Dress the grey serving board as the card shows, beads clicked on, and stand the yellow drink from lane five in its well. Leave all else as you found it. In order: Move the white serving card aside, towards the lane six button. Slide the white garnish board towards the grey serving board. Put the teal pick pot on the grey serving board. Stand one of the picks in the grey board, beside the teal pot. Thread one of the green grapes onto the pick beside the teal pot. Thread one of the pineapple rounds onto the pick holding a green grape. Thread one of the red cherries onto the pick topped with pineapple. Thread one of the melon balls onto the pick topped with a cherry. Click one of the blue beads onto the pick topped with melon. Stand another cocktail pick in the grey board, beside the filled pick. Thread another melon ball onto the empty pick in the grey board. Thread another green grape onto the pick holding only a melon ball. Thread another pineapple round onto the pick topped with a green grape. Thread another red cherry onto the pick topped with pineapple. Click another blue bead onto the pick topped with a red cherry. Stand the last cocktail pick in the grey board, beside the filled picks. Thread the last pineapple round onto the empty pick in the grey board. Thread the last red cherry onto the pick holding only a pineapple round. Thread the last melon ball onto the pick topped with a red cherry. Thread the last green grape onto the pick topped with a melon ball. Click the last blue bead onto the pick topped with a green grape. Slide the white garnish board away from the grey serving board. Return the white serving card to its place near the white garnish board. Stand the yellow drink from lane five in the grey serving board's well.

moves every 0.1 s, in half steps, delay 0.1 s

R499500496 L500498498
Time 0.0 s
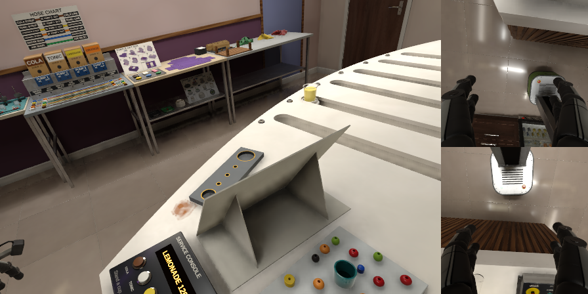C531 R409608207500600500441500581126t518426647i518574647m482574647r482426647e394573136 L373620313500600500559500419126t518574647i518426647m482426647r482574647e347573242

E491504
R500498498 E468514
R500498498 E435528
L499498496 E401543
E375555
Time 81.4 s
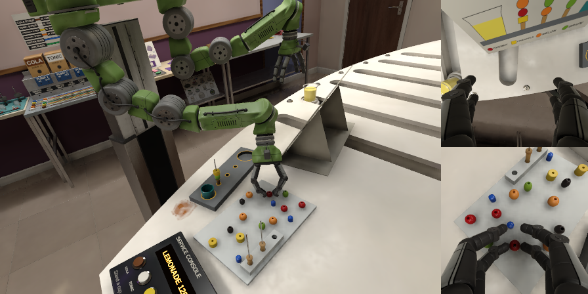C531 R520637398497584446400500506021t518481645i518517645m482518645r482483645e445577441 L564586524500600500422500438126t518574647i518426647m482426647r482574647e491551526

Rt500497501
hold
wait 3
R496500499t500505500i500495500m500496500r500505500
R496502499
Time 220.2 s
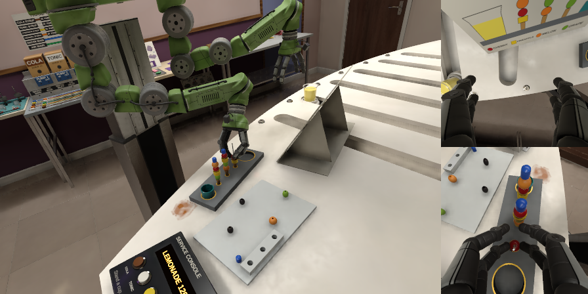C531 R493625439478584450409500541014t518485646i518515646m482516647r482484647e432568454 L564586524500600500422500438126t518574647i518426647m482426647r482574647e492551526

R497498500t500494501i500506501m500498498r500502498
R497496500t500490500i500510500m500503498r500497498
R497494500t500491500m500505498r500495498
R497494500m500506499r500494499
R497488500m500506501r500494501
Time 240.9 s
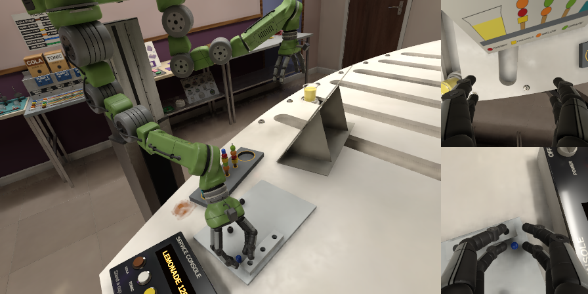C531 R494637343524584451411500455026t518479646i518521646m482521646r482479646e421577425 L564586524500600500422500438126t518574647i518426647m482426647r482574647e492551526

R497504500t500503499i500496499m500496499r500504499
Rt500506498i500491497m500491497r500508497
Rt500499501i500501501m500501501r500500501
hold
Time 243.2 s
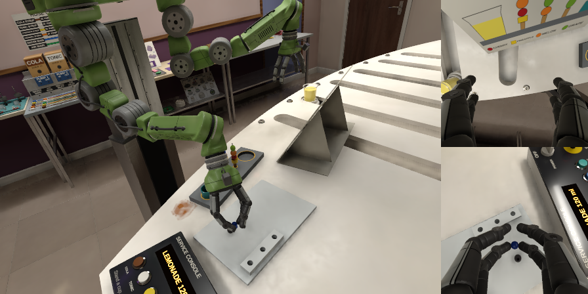C531 R492621364515584447403500474009t518487647i518512646m482514647r482486647e416574436 L564586524500600500422500438126t518574647i518426647m482426647r482574647e492551526

R496462608501532501500
R496460611501532501500m500497500
R496462611501532501500m500497499r500503499
R496462611501534501500
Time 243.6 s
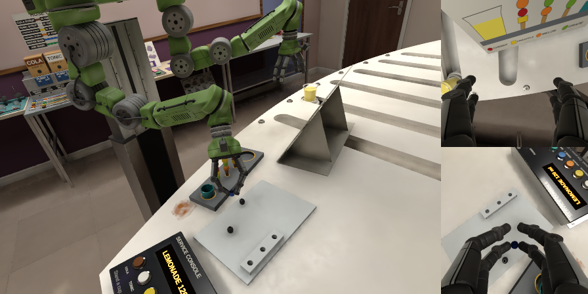C531 R492614383504584445400501493010t518487647i518513646m482514647r482486647e416571441 L564586524500600500422500438126t518574647i518426647m482426647r482574647e492551526

R495462609501534501500
R496466608501532501500r500503499e532486521 Le501498499
R496476602501530501500m500497499
R497486598501530501500r500504499
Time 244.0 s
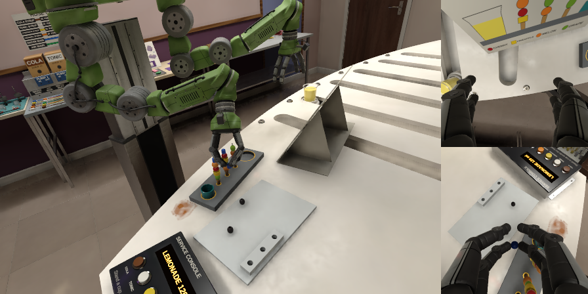C531 R491606408491584446402501518010t518487647i518513646m482514647r482486647e421567446 L564586524500600500422500438126t518574647i518426647m482426647r482574647e492551526

R495492594501528501500
R495498588501526501500m500497498r500504498
R494500571501522501500m500496498
R495498553501516501500
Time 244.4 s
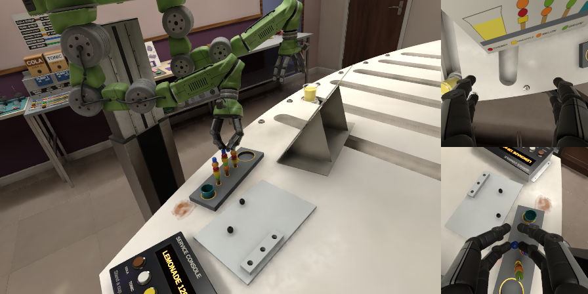C531 R490605425482584448406501534010t518487647i518513646m482514647r482487647e425562450 L564586524500600500422500438126t518574647i518426647m482426647r482574647e492551526

R495498528
R496500510501504499500
hold
R496500499r500504499
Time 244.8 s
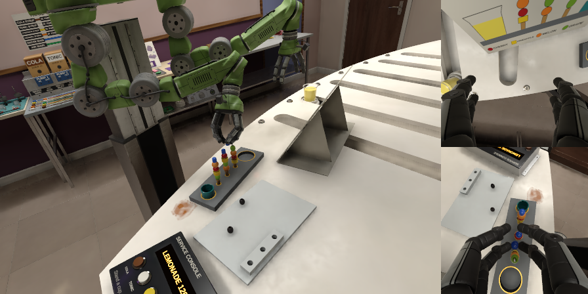C531 R490605432478584450409501541010t518487647i518513646m482514647r482487646e427559452 L564586524500600500422500438126t518574647i518426647m482426647r482574647e492551526

Rm500495499
hold
hold
R503500511m500495498
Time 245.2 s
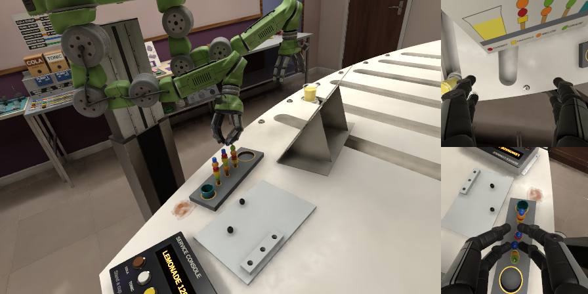C531 R490605432478584450409500541010t518487647i518513646m482513647r482487647e427559452 L564586524500600500422500438126t518574647i518426647m482426647r482574647e492551526

R511500526
R514502535r500505498
R514504532
R508508521
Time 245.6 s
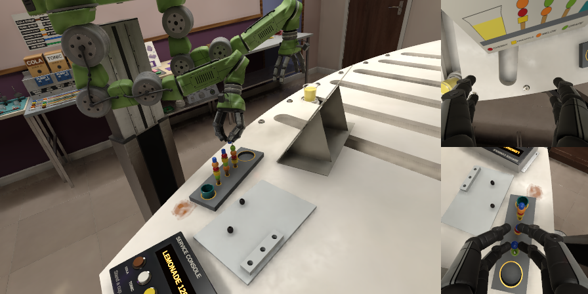C531 R492605437478584450409500541010t518487647i518513646m482513647r482486647e431558454 L564586524500600500422500438126t518574647i518426647m482426647r482574647e492551526

R503510511
R497512503
R496514499
R496514499r500505498
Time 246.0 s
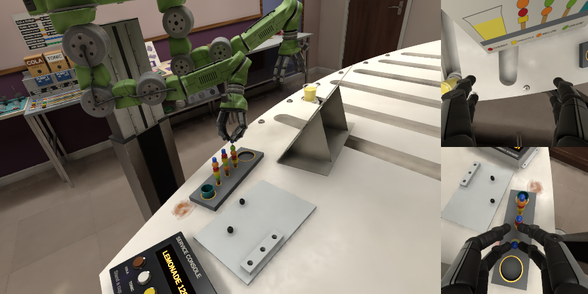C531 R494607440478584450409500541010t518487647i518513646m482513647r482487647e432559454 L564586524500600500422500438126t518574647i518426647m482426647r482574647e492551526

R497512500e503500500
R497506500
hold
hold
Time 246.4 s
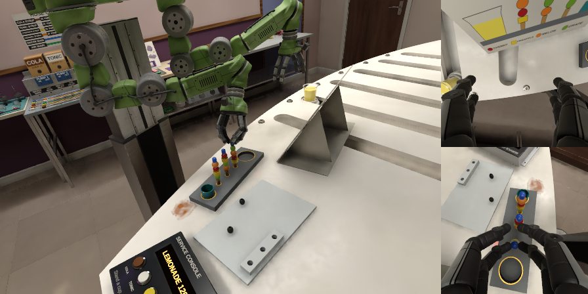C531 R494610440478584450409500541010t518487647i518513646m482513647r482487646e432560454 L564586524500600500422500438126t518574647i518426647m482426647r482574647e492550526

Rm500495498r500506499
hold
hold
hold
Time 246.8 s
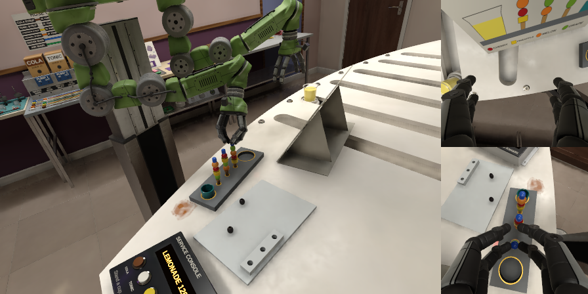C531 R493610440478584450409500541010t518487647i518513646m482513647r482487647e432560454 L564586524500600500422500438126t518574647i518426647m482426647r482574647e492551526

R497500497m500494498
Rr500505498
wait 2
Rt500497500i500504500m500498498r500501498
R497498500t500494500i500506500m500501498r500498498
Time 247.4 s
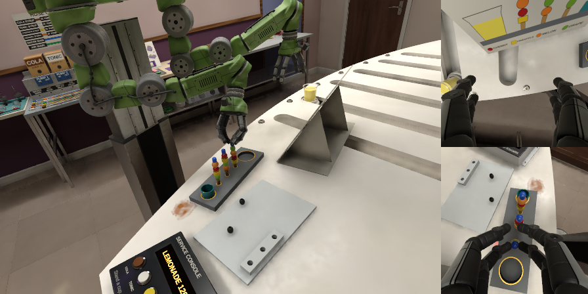C531 R493610439478584450409500541010t518487647i518513646m482513647r482487647e432560454 L564586524500600500422500438126t518574647i518426647m482426647r482574647e492551526

Rm500502498r500497498
R497494500m500503499r500497499
R497486503503500500500m500503500r500497500
R499480504507500498500m500504501r500497501
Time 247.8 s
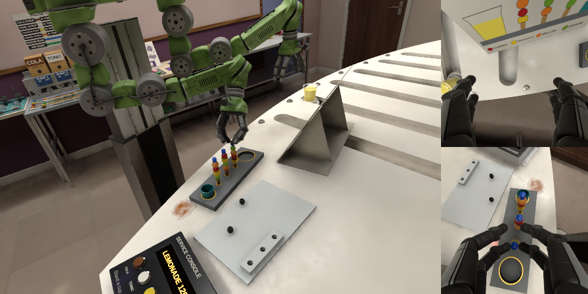C531 R493609439478584451409500541022t518481647i518518646m482516645r482484645e432559454 L564586524500600500422500438126t518574647i518426647m482426647r482574647e492551526

R499482504515500492500m500503502
R497490506524500489500r500498501
R499498507531500487500r500499501
R502500510535500486500
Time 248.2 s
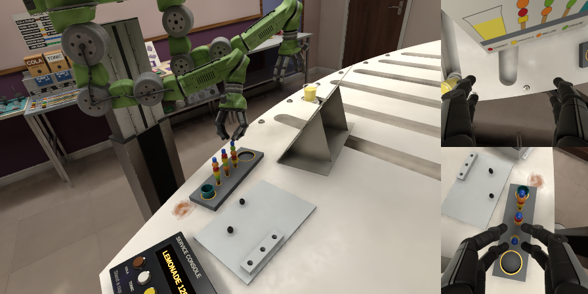C531 R494607441482589459409500541022t518481647i518519646m482519646r482482646e430560453 L564586524500600500422500438126t518574647i518426647m482426647r482574647e492551526

R503500511536500484500
R502500510535500483500
R500498511532500486500
R499498510528500488500e484516485
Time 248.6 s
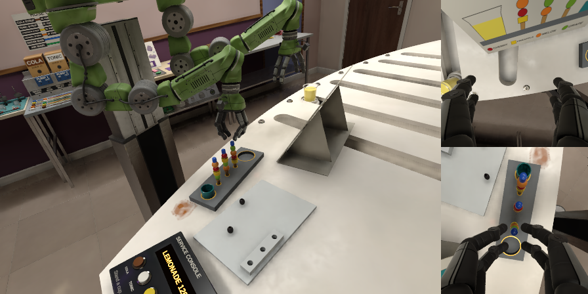C531 R495607444492598482409500541022t518481647i518519646m482519647r482481647e426565449 L564586524500600500422500438126t518574647i518426647m482426647r482574647e492551526

R499500507524500489500e487508488
R499500504515500492500
R499498501508500497500
hold
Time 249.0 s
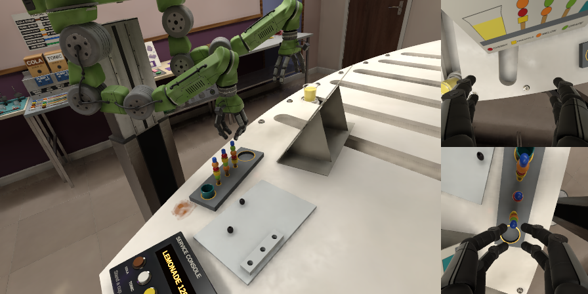C531 R496607446500600499409500541022t518481647i518519646m482519647r482481647e422568447 L564586524500600500422500438126t518574647i518426647m482426647r482574647e492551526

hold
R499502501t500503500i500497500m500497500r500503500
R499504501t500506500i500495500m500495500r500505500
R497504500m500495500r500505500
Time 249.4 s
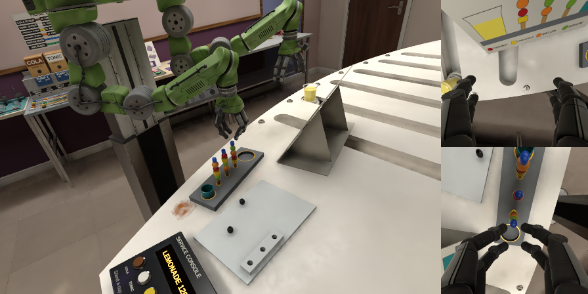C531 R496607446499600500409499541021t518481647i518518646m482519647r482481647e423568447 L564586524500600500422500438126t518574647i518426647m482426647r482574647e492551526

R497502500t500506500i500495500m500495500r500505500
Rt500506500i500495500m500495500r500505500
R497502500t500506500i500495500m500495500r500505500
Rt500506500i500495500m500494500r500505500
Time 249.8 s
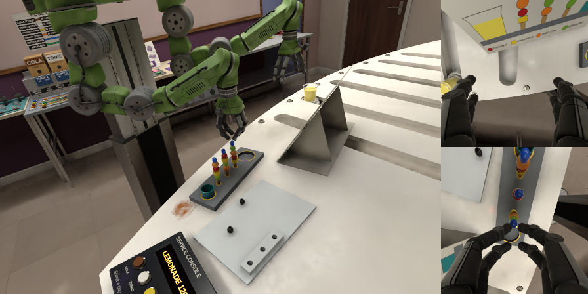C531 R496608446499600500409499541006t518490647i518512647m482512647r482488647e423568447 L564586524500600500422500438126t518574647i518426647m482426647r482574647e492551526

R499502499t500505500i500495500m500494500r500505500
R499502499i500495500m500494500r500505500
R496504499t500504498i500495498m500495498r500505498
R496508499t500506497i500491496m500492496r500508496
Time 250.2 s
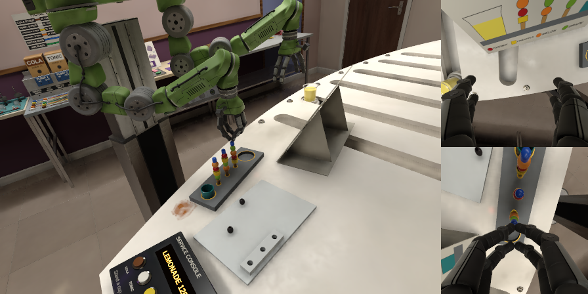C531 R496609446499600500409499541000t518495647i518508647m482507647r482493647e423569447 L564586524500600500422500438126t518574647i518426647m482426647r482574647e492551526

R497510500t500505497i500494497m500495497r500506497
R497512500t500508497i500490496m500491496r500509496
R496518499
R496522499
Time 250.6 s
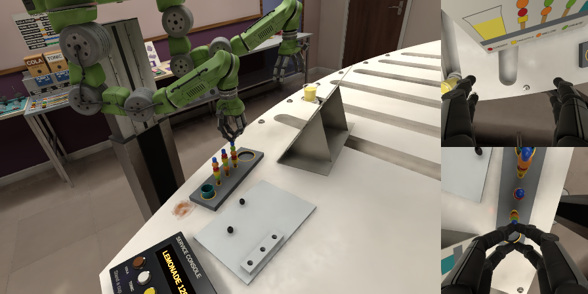C531 R497610446500600500409500541000t518496646i518508647m482506646r482494646e423570447 L564586524500600500422500438126t518574647i518426647m482426647r482574647e492551526

R494526500t500507497
R493528499
R491526498
R491516498
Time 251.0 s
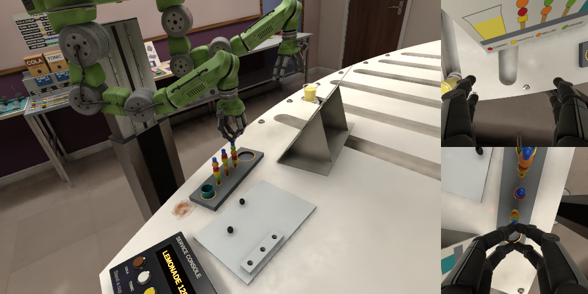C531 R497610447501600499409501541000t518496646i518508646m482506646r482494646e423570447 L564586525500600500422500438126t518574647i518426647m482426647r482574647e492551526

R493504499
R496494499503500500500
R496486499
R496486499t500506497
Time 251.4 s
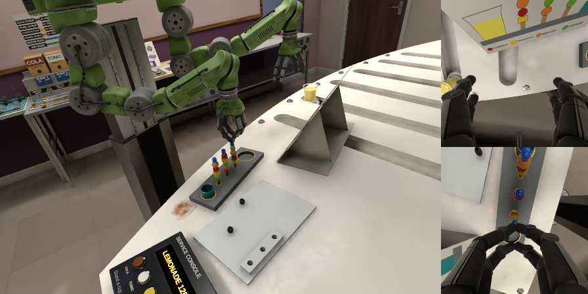C531 R496610446499600499409500541000t518496646i518508647m482506646r482494646e423569447 L564586524500600500422500438126t518574647i518426647m482426647r482574647e492551526

R494490500t500507497i500488495m500490496r500510496
Rt500508496i500487494m500489495r500511495
Rt500509496i500486494m500487494r500513494
R499500499500502500500
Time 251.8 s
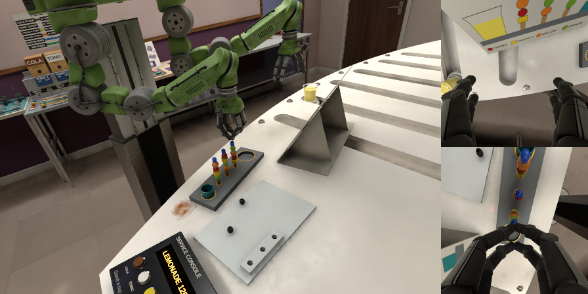C531 R496608446500600500409500541000t518496647i518507647m482506646r482494646e422569447 L564586524500600500422500438126t518574647i518426647m482426647r482574647e492551526

R499502499500508500500t500503497i500492496m500494496r500507496
R499502499500514500500t500492499i500504498m500505499r500495499
R497502497t500484500i500513500m500514500r500486500e499496499
Ri500514501m500514501r500486501e499494499
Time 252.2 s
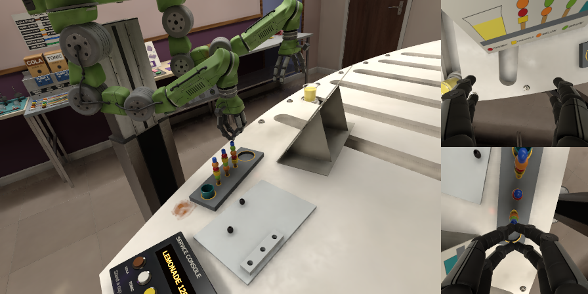C531 R497608446500600500411500547000t518492646i518508645m482507645r482492645e423569447 L564586524500600500422500438126t518574647i518426647m482426647r482574647e492551526

R496502499
R497504500i500504500
R497504500i500501500
R497504500
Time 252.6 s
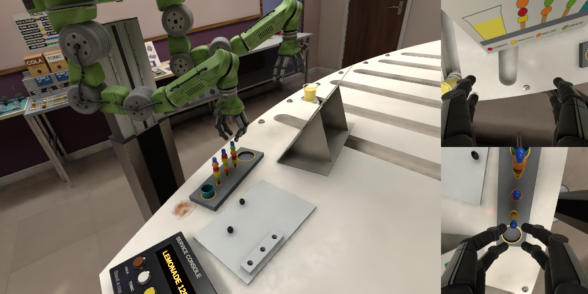C531 R496609446500600500412500547024t518480647i518520647m482520647r482480646e422569447 L564586524500600500422500438126t518574647i518426647m482426647r482574647e492550526

R497508500
R497510500
R497512500
R497512500
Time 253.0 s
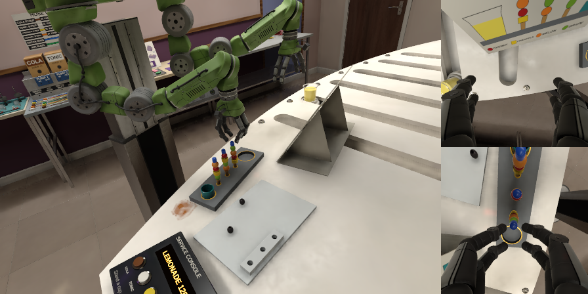C531 R496611446500600500412500547024t518480647i518520647m482520647r482480646e422570447 L564586524500600500422500438126t518574647i518426647m482426647r482574647e492550526

R497506500501502499500
hold
R497500497
hold
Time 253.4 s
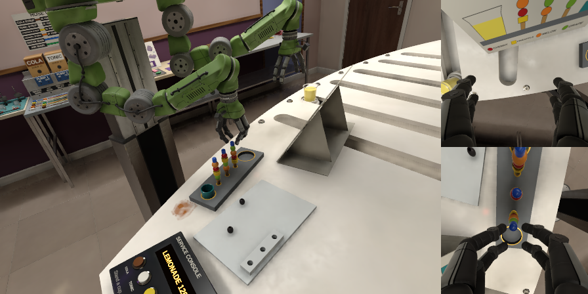C531 R496612446500600500412500548024t518480647i518520647m482520647r482480646e422571447 L564586524500600500422500438126t518574647i518426647m482426647r482574647e492550526

Rt500503500i500497500m500497500r500502500
Rt500505500i500495500m500495500r500505500
R499500499i500495500m500495500
Rt500505500i500495500m500495500r500505500
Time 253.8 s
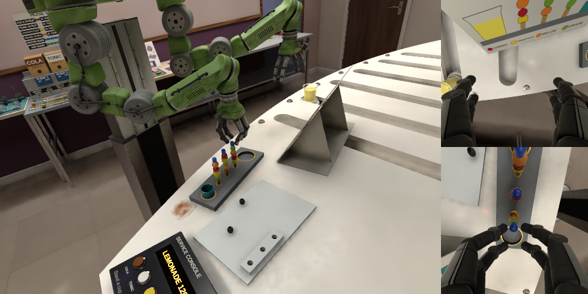C531 R496613446500600500412500548020t518482647i518518647m482518647r482481646e422571447 L564586524500600500422500438126t518574647i518426647m482426647r482574647e492550526

R496500499t500502499i500497499m500497499r500502499
Rt500505498i500492497m500492497r500508497
Rt500509496i500486494m500487494r500513494
R497496500t500511496i500484493m500485494r500515494
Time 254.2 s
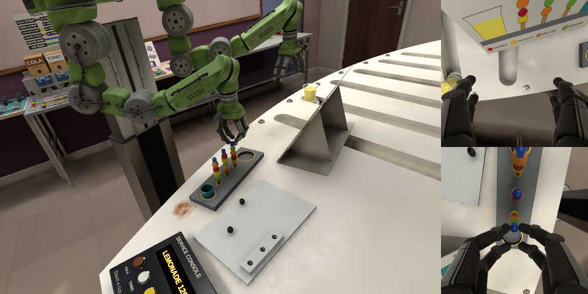C531 R496613446500600500412500548012t518486646i518513646m482511645r482489645e422571447 L564586524500600500422500438126t518574647i518426647m482426647r482574647e492550526

R497492500i500485494r500510496
R497490500t500511496
R497492500
Rt500509496i500486494m500494497
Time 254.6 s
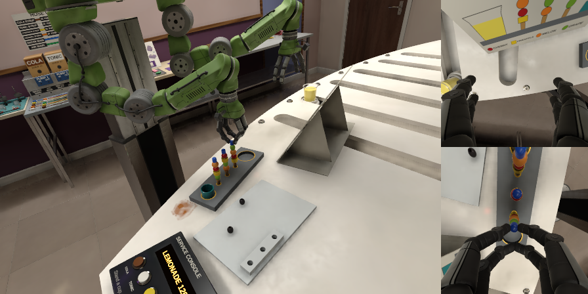C531 R496611446500600500412500547009t518487646i518513646m482505643r482494643e422570447 L564586524500600500422500438126t518574647i518426647m482426647r482574647e492550526

Rt500508497i500487495m500495498r500505498
Rt500507497i500489496m500496499r500504499
Rm500497499r500503499
Rt500506497i500490496m500497499r500503499
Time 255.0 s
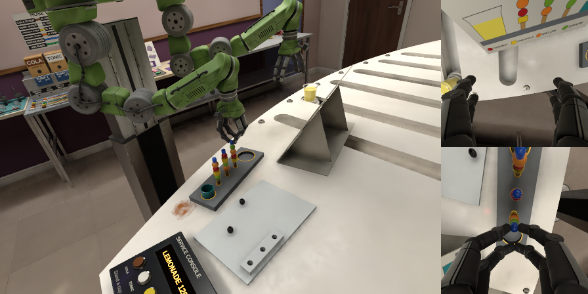C531 R496611446500600500412500547010t518487646i518513646m482506644r482493644e422570447 L564586524500600500422500438126t518574647i518426647m482426647r482574647e492550526

Rt500506498i500491497m500498499r500502499
R497502497t500505498m500499499r500501500
R497506497
R497506500i500492497
R497504500
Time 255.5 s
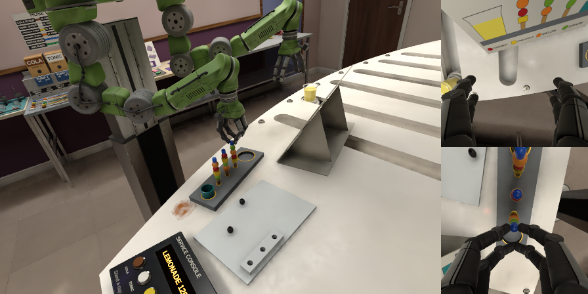C531 R496612446500600500412500548010t518487646i518513646m482507644r482493644e422571447 L564586524500600500422500438126t518574647i518426647m482426647r482574647e492551526

hold
Rm500499500
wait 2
Rt500503499i500496499r500501500
R497498500t500499500i500499500m500500499r500499500
R497496500i500501500m500501500
R497494500t500498500i500502500m500502500r500498500
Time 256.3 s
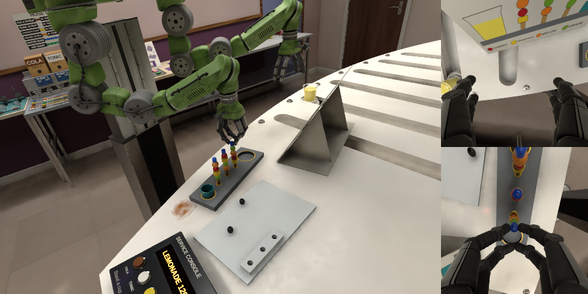C531 R496613446500600500412500548012t518486646i518513647m482507644r482492644e422571447 L564586524500600500422500438126t518574647i518426647m482426647r482574647e492551526

R496488499t500498500i500503500m500503500r500497500
R497480497499498501500t500497500i500503500m500503500r500497500
R497468492497494500500t500492500i500508500m500511501r500489501
R496458483496490499500t500487500i500513500m500518502r500483502
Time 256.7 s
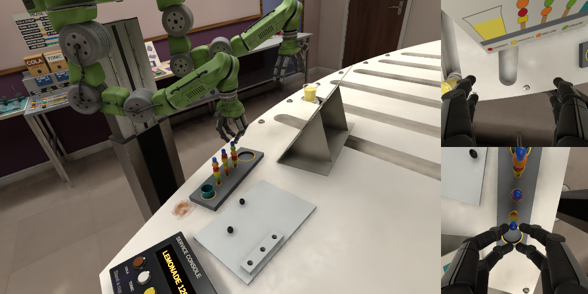C531 R496610446500600500412500547017t518483646i518516647m482509644r482490644e422570447 L564586524500600500422500438126t518574647i518426647m482426647r482574647e492550526

R493466469493482499500t500483500i500517500m500522502r500478502
R491480459487474499500t500482500i500519500m500523502r500478501
R493488455487472499500t500482500i500519500m500522501r500479501
R492488452487472499500t500482500i500519500m500521500r500479500e494502495
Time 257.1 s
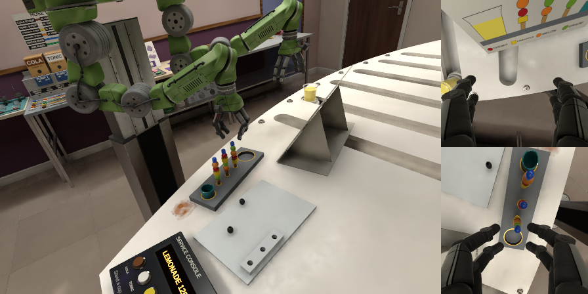C531 R496604439501600493406504533057t518463647i518535647m482534646r482466646e421564446 L564586524500600500422500438126t518574647i518426647m482426647r482574647e492550526

R494488451486470498500t500482500i500519500m500520500r500480500e494508495
R492490452486470498500t500482500i500519500m500519500r500480500e493514496 Le503498500
R492488452486472498500t500488500
R491488454486472498500
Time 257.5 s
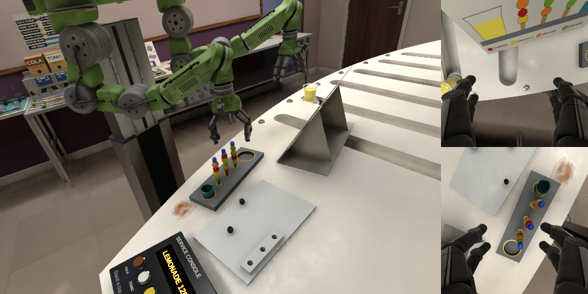C531 R495602430504599486401507515097t518443647i518555647m482556647r482444647e420566445 L564586524500600500422500438126t518574647i518426647m482426647r482574647e492550526

R491488454486470498500
R492488452486470498500
R492488452486472498500
R492488452486472498500
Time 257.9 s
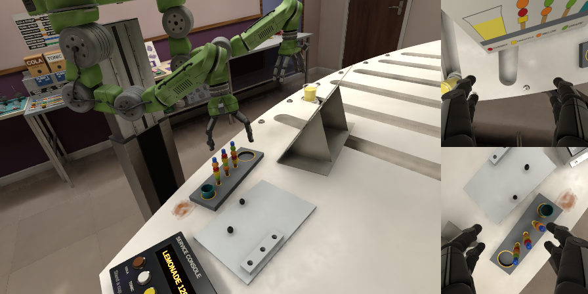C531 R494599419511597477401509490110t518437647i518562647m482562647r482437647e416567444 L564586524500600500422500438126t518574647i518426647m482426647r482574647e492550526

R492490452486472498500
R492490452486472498500
R492490452487472499500
R491488454487470499500
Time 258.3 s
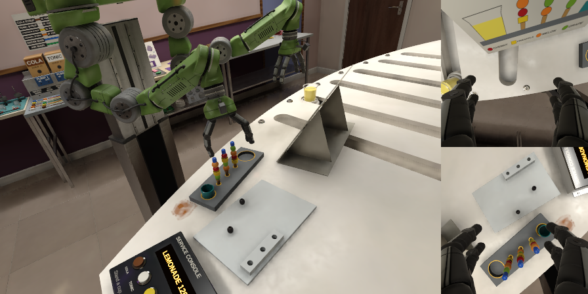C531 R494597410516594471404508472110t518437647i518562647m482562647r482437647e414568443 L564586524500600500422500438126t518574647i518426647m482426647r482574647e492550526

R491488451486470498500
R491490451486472498500
R492490452486472498500
R491488454487472496500
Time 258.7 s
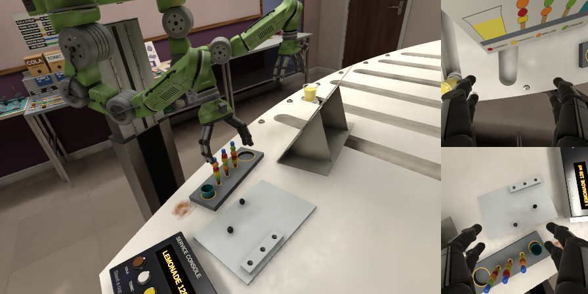C531 R493595398524591467414505450110t518437647i518562647m482562647r482437647e410569442 L564586524500600500422500438126t518574647i518426647m482426647r482574647e492550526

R491488454487472496500
R493490455489474498500
R493492466490480499500
R495494476493486499500
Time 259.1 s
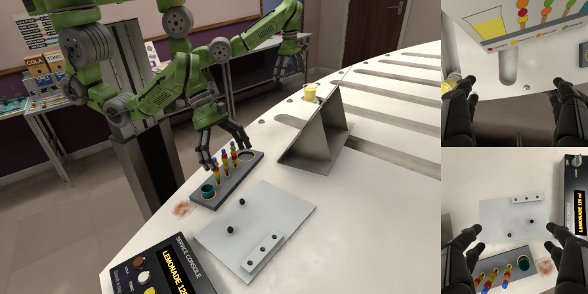C531 R492593390532588465424502435110t518437647i518562647m482562647r482437647e408570442 L564586524500600500422500438126t518574647i518426647m482426647r482574647e492550526

R497496489496492499500
hold
hold
hold
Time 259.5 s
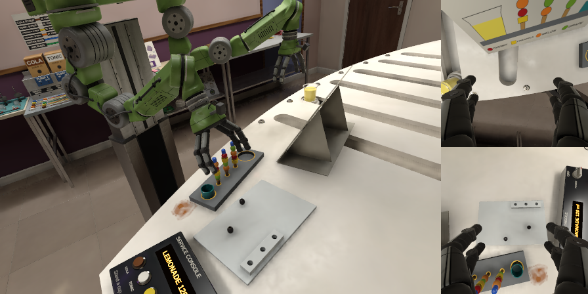C531 R492592387535587464428500430110t518437647i518562647m482562647r482437647e407570441 L564586524500600500422500438126t518574647i518426647m482426647r482574647e492550526

hold
Rm500501500
Rt500494498i500507498m500507498r500494498
Rt500481493i500520494m500520494r500480494
Rt500471487i500532487m500532487r500468487
Rt500470483i500533484m500532484r500468484
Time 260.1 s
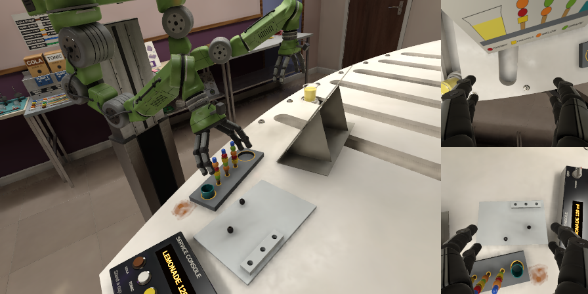C531 R492592387535587464428500430126t518425643i518574644m482575644r482425644e407570441 L564586524500600500422500438126t518574647i518426647m482426647r482574647e492550526

Rt500480486i500522486m500522486r500478486
Rm500511492
hold
hold
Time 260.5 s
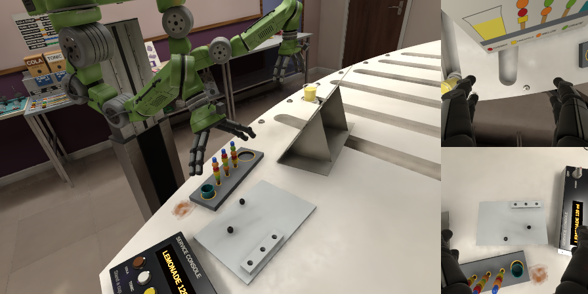C531 R492592387535587464428500430126t518400627i518600630m482603628r482398629e407570441 L564586524500600500422500438126t518574647i518426647m482426647r482574647e492550526

R497500500
R497506500e510528495 L497506500
R497518500e510540495 L497516500
R497532500e506544497 L497532500
R497542500e501544499 L497540500
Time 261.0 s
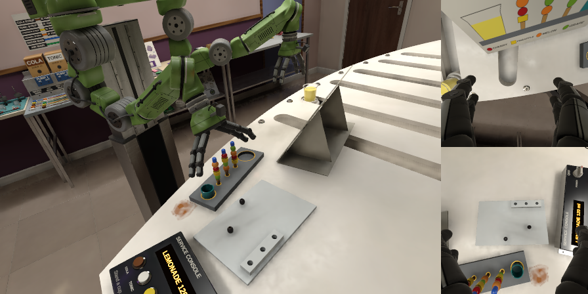C531 R492594387535587464428500430126t518400627i518600630m482603628r482398629e408575441 L564588524500600500422500438126t518574647i518426647m482426647r482574647e492553526

R497554500e501556499 L497554500
R497560500e501562499 L497560500e503564500
R497566500e499562501 L497566500e501568499
R497562500e499556501 L497562500e500562500
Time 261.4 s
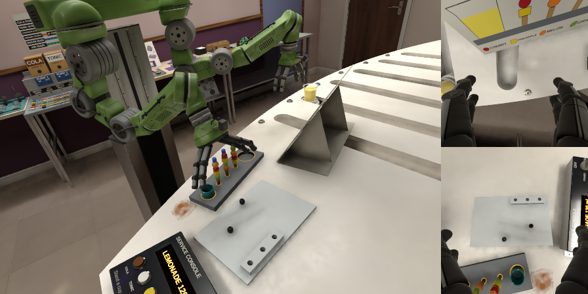C531 R492607387535587464428500430126t518400627i518600630m482603628r482398629e408589441 L564600524500600500422500438126t518574647i518426647m482426647r482574647e492567526

R497554500e499550501 L497552500e500554500
R497546500e500548500 L497546500e500550500
R497546500e501548499 L497544500e501548499
R497544500e501548499 L497544500e501546499
